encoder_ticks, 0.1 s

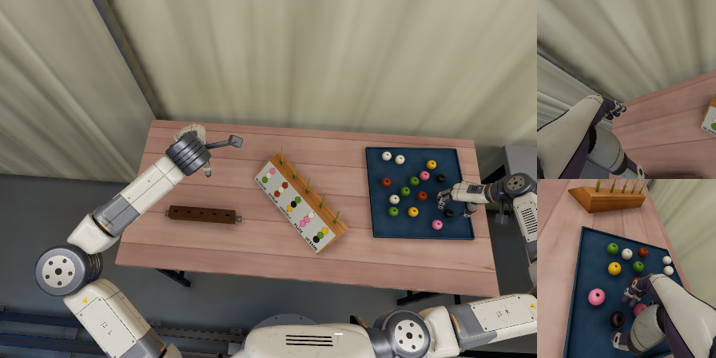R joints 90 98 -106 74 129 -71 -76, 350 -621 52, -15 3 -99, 72 69 -9, 47, tips 15 15 124, 23 77 125, 6 78 125, -10 40 66, -22 39 59. L joints 109 31 -89 93 -106 83 -117, 615 91 306, 0 0 -100, -100 0 0, 96, tips 15 12 123, 21 -106 124, 4 -106 125, -13 -107 122, -28 -104 102. Torso joints 641. Base. Camera 128 25 1151, 40 -9 -91, -25 -97 -2
3068,3163,843,2892,3513,1241,1184,47,15,15,124,23,77,125,6,78,125,-10,40,66,-22,39,59,3290,2396,1034,3106,844,2989,721,96,15,12,123,21,-106,124,4,-106,125,-13,-107,122,-28,-104,102,641,0,0,2048

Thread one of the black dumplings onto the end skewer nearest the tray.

3053,3158,818,2889,3532,1280,1162,40,15,20,124,23,72,125,6,73,125,-10,40,66,-21,39,59,3290,2396,1034,3107,844,2989,721,96,15,12,123,21,-106,124,4,-106,125,-13,-107,122,-28,-104,102,641,0,0,2048
